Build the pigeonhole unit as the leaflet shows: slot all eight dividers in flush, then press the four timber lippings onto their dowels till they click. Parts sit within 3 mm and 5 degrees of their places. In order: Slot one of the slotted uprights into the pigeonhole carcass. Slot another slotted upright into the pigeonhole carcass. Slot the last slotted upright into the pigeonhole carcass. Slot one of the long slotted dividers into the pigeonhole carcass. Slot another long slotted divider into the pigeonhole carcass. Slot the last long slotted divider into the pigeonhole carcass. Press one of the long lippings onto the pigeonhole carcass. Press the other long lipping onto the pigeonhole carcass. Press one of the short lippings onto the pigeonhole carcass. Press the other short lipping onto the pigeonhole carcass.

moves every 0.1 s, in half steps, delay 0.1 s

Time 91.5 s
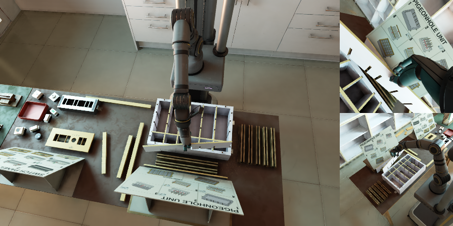C562 R502724335500600500511500401000t513533604i518545605m504546605e500645434

R515500583500426498500
R513500571500424498500
R512500563500424498500
R512500561502424498500
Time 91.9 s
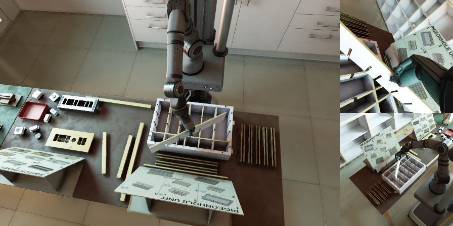C562 R505725350499600500551500414000t513533604i518545605m504546605e498643441

R511500559502424498500
R509500559502426498500
R510500561500426498500
R509500559500426498500
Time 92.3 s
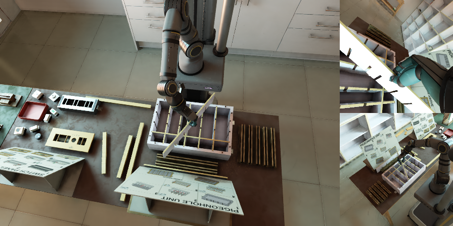C562 R506725360500600500582500443000t513533604i518545605m504546605e495644441

R511500557502424500500
R508500549502424500500e468514489
R507500541502424500500
R503500532502426498500
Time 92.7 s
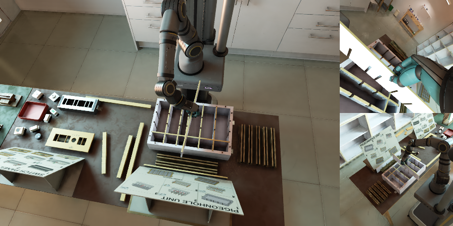C562 R508725369500600500599500483000t513533604i518545605m504546605e491645440

R504498526504426497500
R503500520504426497500
R503500516504426499500
R502500512502426500500
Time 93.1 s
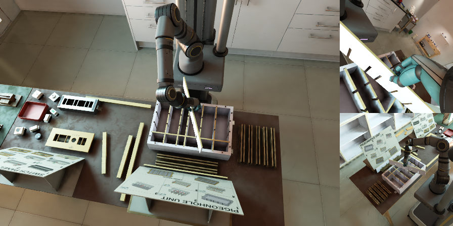C562 R509725373501600501597499526000t513533603i518545605m504546605e485649434

R502500510502426500500
R501500508504428499500
R501500506504428499500
R501500506504428501500
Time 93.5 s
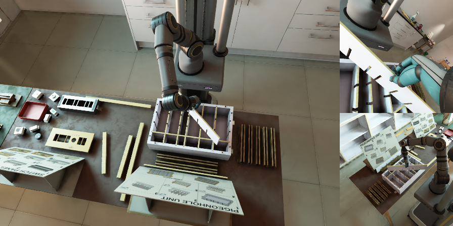C562 R509725375500600503577498564000t513533603i518545605m504546605e483654427

R501500506504426501500
R503500506502426502500
R503504504502428502500
R503512504502440502500
